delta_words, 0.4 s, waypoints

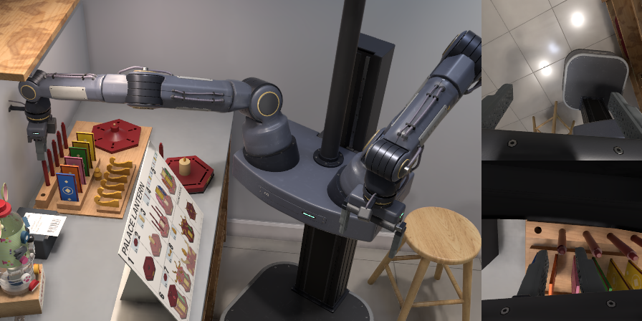R -517 1129 1437, -6 100 -1, -9 0 100, 30. L 330 982 983, 0 100 0, -82 0 58, 110. Base. Camera 1292, 3 62 79, 100 -5 0

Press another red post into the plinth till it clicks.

R left 1 down 13 L right 0 tipaway 0 B500500500
